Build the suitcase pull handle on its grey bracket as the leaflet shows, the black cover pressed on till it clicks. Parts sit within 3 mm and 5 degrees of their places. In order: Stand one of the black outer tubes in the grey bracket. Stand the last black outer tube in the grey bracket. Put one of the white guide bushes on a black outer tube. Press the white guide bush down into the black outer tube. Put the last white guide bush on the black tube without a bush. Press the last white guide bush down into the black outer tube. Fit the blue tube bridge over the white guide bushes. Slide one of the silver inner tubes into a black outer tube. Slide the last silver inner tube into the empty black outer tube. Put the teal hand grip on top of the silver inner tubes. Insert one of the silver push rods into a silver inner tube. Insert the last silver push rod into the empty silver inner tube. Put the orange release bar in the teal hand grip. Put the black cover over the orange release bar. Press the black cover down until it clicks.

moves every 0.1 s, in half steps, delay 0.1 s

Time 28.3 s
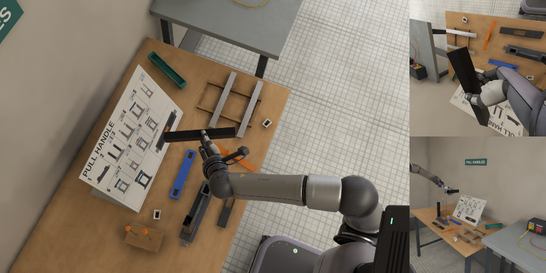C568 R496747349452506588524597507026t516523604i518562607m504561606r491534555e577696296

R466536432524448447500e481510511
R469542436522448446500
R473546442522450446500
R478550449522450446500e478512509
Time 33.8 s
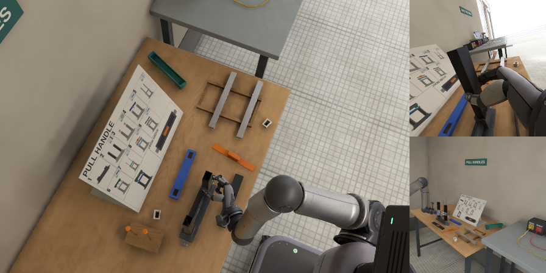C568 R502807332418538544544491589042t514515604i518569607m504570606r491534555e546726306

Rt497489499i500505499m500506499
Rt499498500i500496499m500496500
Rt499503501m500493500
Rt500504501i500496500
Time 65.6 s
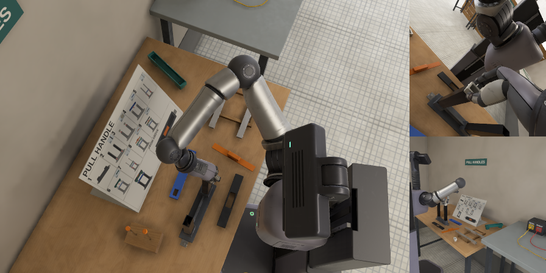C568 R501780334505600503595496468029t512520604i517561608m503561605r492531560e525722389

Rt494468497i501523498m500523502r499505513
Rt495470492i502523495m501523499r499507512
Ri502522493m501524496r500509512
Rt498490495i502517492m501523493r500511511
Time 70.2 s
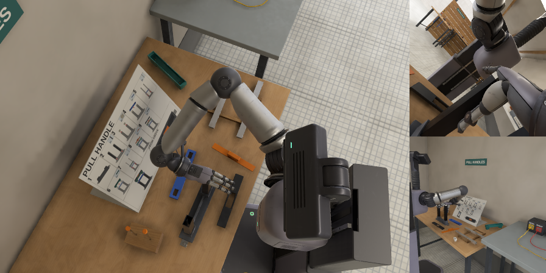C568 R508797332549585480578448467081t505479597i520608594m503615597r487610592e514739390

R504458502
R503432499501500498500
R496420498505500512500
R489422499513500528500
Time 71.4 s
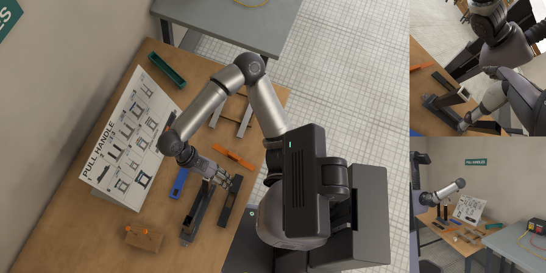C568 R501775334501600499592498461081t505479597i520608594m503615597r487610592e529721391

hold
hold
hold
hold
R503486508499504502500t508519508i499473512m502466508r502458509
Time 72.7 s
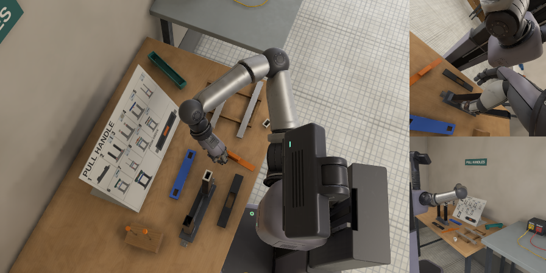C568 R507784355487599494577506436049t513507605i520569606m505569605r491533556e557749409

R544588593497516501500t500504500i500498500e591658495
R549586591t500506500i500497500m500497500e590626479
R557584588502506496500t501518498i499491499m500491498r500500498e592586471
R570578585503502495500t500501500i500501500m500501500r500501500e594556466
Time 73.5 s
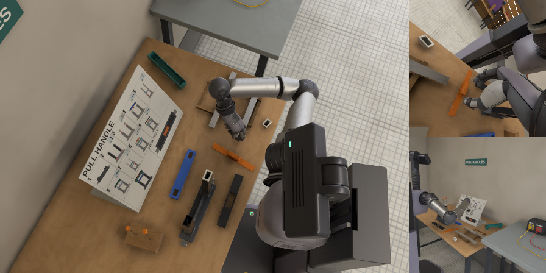C568 R529811384489599494570504428041t513513604i520567605m505566605r491534556e589776401

R612546559508494488500e587452458
R612542554506492487500e572438462
R606538552506492487500e561428465
R588530543505494489500e541426475
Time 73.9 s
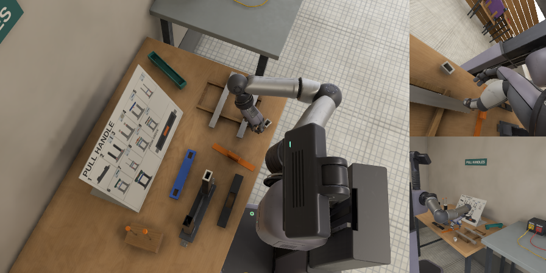C568 R548819394495600497572501431042t512512604i520567605m505566605r491534556e603767394

R567524532506496492500e527440482
R540514519e512456490
R522508510e504470495
hold
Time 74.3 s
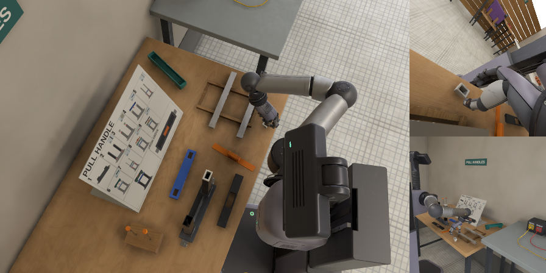C568 R559822400499600500574500433042t512512604i520567605m505566605r491534556e606758391

hold
hold
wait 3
R497500496
hold
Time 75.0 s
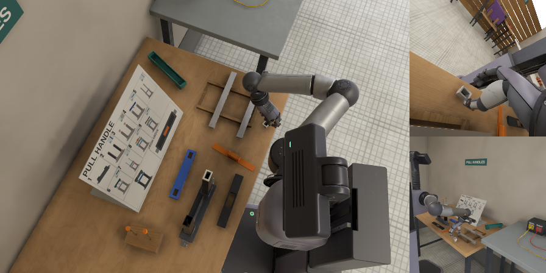C568 R560823400500600500574500433042t512512604i520567605m505566605r491534556e606757391

hold
hold
hold
R498518499500498500500e489490508
R498536499e485484513
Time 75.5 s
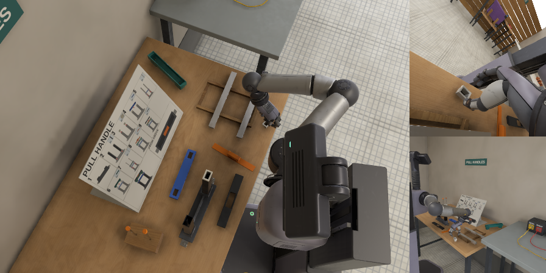C568 R559823400500600500574500433042t512512604i520567605m505566605r491534556e606757391

R498544499e481486515
R499540497
R499528497
hold
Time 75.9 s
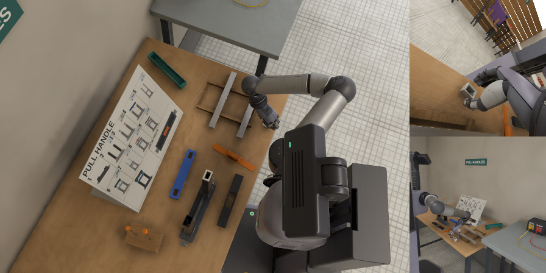C568 R559829400500600500575500434042t512512604i520567605m505566605r491534556e603756394

R498508499
hold
hold
hold
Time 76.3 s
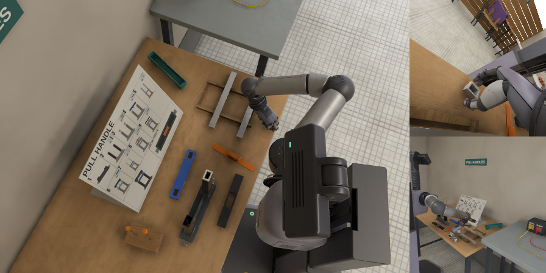C568 R559831400500600500575500434042t512512604i520567605m505566605r491534556e602756394

Rt501507500i498494500m498494500
Rt502515500i498488501m498486500
Ri499488500
Ri499489499
R501500498t500505500i499492499m500496500
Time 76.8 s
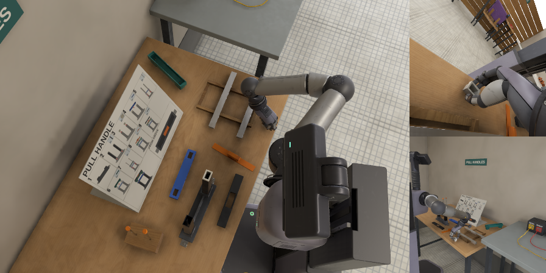C568 R559831400500600500575500434019t514524605i518556606m503555606r491534556e602756394

Rt500508499i499489498m500495499
Rt501512498i499485497m500494499
Rt501516496i499484496m501494498
Rt501521494m501494498
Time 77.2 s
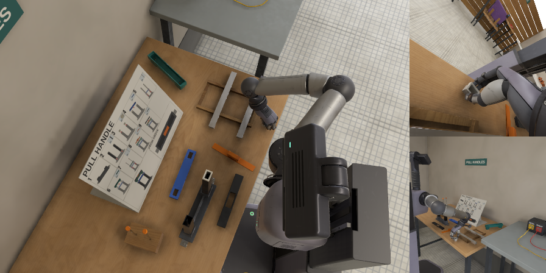C568 R559831400500600500575500434017t514522606i517552607m503552606r491534556e603756394

Rt502525491i500486495m501495497
Rt502529489m500496497
hold
hold
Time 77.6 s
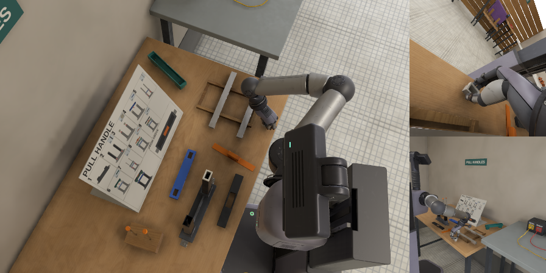C568 R559831400500600500575500433017t513524605i518553607m504554606r491534556e603756394

R495476496498500499500
R491452487496500498500
R477432464488500497500e495476502
R463428440479500492500e480486515
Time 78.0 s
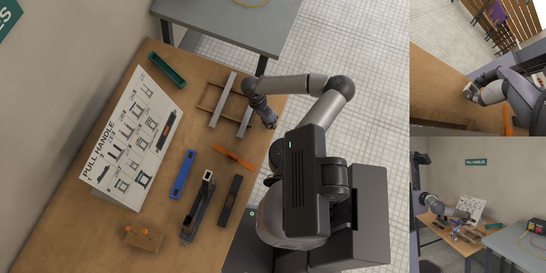C568 R558826399500600499575499433017t512525605i519554607m504555606r491534556e603754393

R445426416468500489500e464498529
R434424399462500486500e449520537
R427420389459500484500e434520544
R424420385459500484500
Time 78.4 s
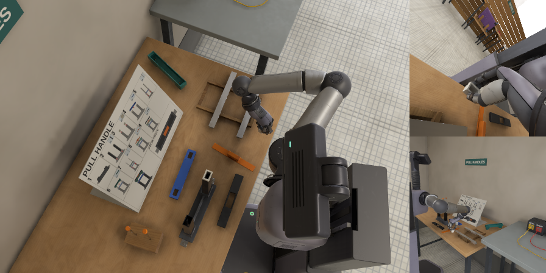C568 R549813384506598481574483435017t512525605i519554607m504555606r491534556e596755399

R421416388459502484500
R419414392460502483500
R414408398463500480500
R410404405466500479500
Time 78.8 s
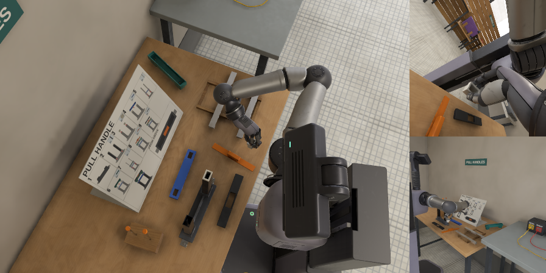C568 R536798365515590459571461442017t512525605i519554607m504555606r491534556e580758407

R407400413469498476500
R406396419472498475500
R403392424474498476500
R402392423476498475500
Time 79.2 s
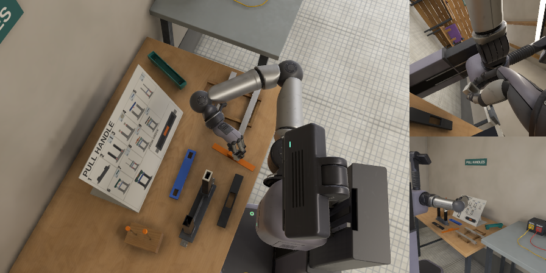C568 R522780350528578445566442451017t512525605i519554607m504555606r491534556e557760410

R400400418479494479500
R401410407485490486500
R402436390496482500500e337486441
R406462372506474516500e334482417
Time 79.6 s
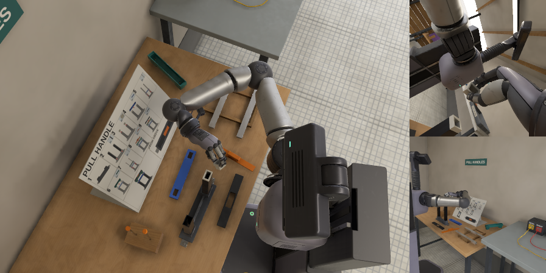C568 R505763336539568438561430462017t512525605i519554607m504555606r491534556e531757405

R417498360518466531500e338474395
R429526357526462544500
R442546363529460550500
R451560376527464549500
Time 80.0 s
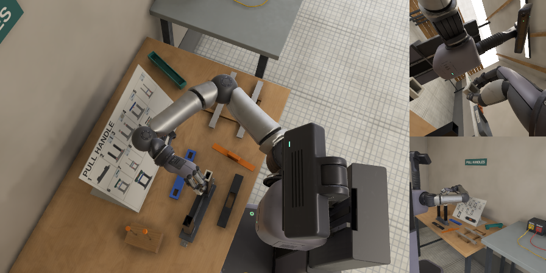C568 R492763314538580454578446469017t512525605i519554607m504555606r491534556e505752385

R465564412520474536500
R479562447512486521500
R492546480
R496530494
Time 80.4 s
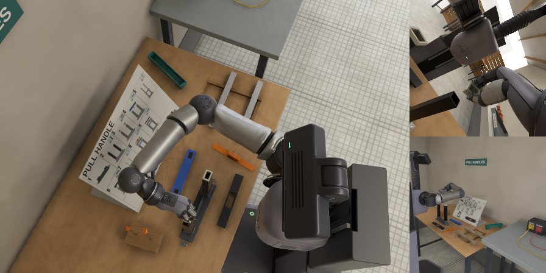C568 R486773300527591469591465477017t512525605i519554607m504555606r491534556e497750373

R499514497501500503500
hold
hold
hold
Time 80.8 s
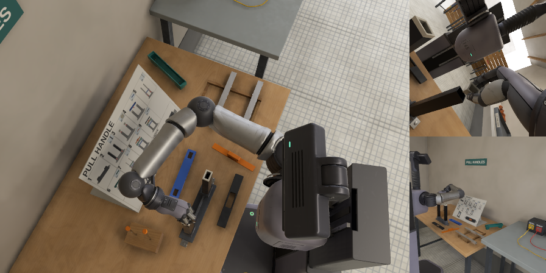C568 R485776300526592469591466477017t512525605i519554607m504555606r491534556e497751373

hold
hold
hold
R502500501
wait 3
R503508499507514499500
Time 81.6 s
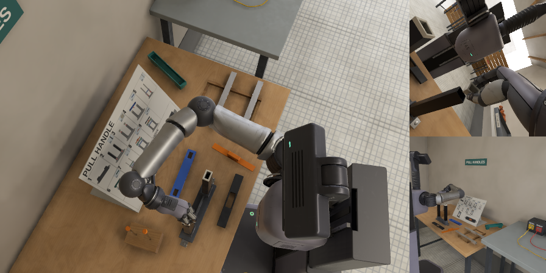C568 R486775300526592469591466477017t512525605i519554607m504555606r491534556e497751373

R504512497512524497500
R504516497512524497500
R504516497
R500514500
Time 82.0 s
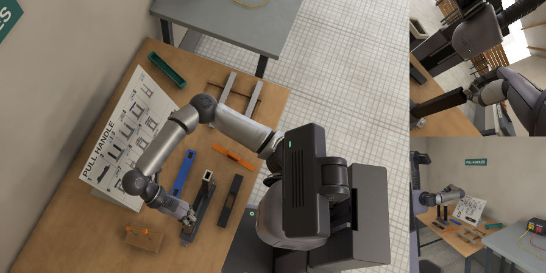C568 R486778300524593472588467465017t512525605i519554607m504555606r491534556e498750375

R499510502
R497506507
R497502507502500501500
R500502504510502507500
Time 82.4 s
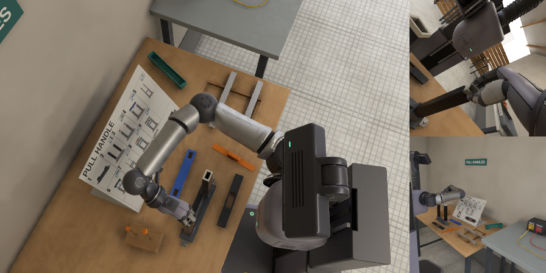C568 R485779301524593472588467465017t512525605i519554607m504555606r491534556e498751376

R503500499520502514500
R505502494530504521500
R507502490533504523500
R508502488534504526500
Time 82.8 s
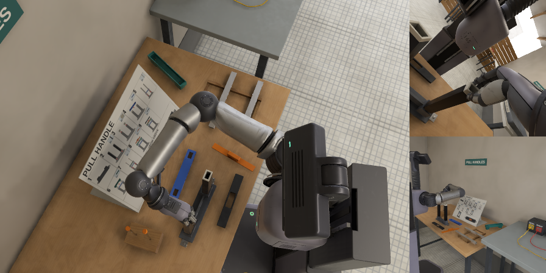C568 R486779301514598485589481459017t512525605i519554607m504555606r491534556e498745374

R508504488532502525500e496466476
R507504490524500519500e496478480
R504504491514500509500t500504499m500495499e497490488
R503506495t500506498m499493499
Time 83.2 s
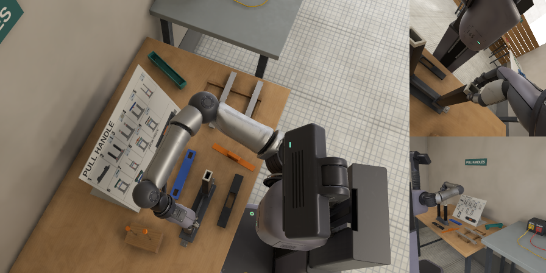C568 R486780300503600501590498457017t512524605i519553607m504554605r491534556e498741371

R502506496t501510498m499492499
Rt502517496m500493499
R501506498t504524494m500495499
Rt505530491m501497499
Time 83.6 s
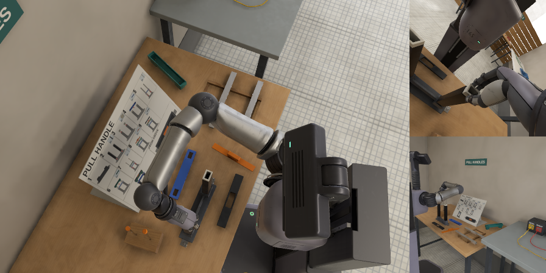C568 R487780299502600501590498457017t511521606i518549606m503551606r491534556e498740370

hold
hold
Rt501508498m500499498
Rt498489499i500512501m500512500r500497506
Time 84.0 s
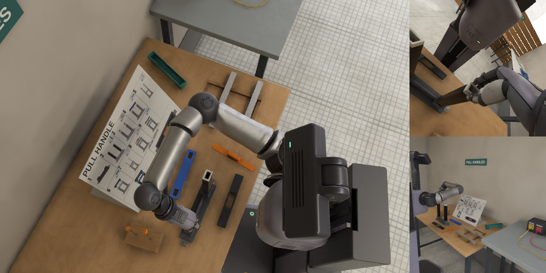C568 R487780299502600501590498457017t512524606i519552607m503554607r491534556e498740370

Rt496477498i501521501m500517501r500501510
Rt494466496i501523501m500523503r499504512
Rt495468495i501523498m500523501r499506513
Rt496475492i501523495m500524498r499508512
